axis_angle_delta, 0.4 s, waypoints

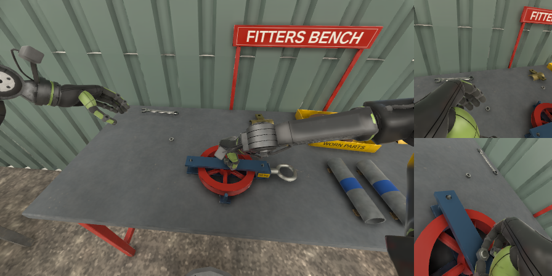R 450 -125 56, -2 0 -100, 95 32 -1, 9, tips 17 28 107, 18 59 109, 7 44 74, -10 40 66, -22 39 59. L 534 210 240, -13 -66 -74, -98 20 -1, 61, tips 15 -9 125, 21 -85 126, 4 -85 125, -12 -85 122, -27 -87 109. Base. Head -7 42. Camera 106 -10 495, 74 -9 -67, -12 -99 0

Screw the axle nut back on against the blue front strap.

right position: -0.2 -0.1 -0.1; rotation: -0.01 0.00 -1.00 49.2; gripper: 0.0; thumb: 0.1 1.3 -0.5; index: 0.2 -0.9 -0.6; middle: 0.0 0.0 -0.5; ring: 0.0 0.0 -0.4; little: 0.1 0.0 -0.3
left position: 0.0 0.0 0.0; gripper: 6.1; thumb: 0.0 0.0 0.0; index: 0.0 0.0 0.0; middle: 0.0 0.0 0.0; ring: 0.0 -0.1 0.0; little: 0.0 0.1 0.0
base: 0.0 0.0 0.0
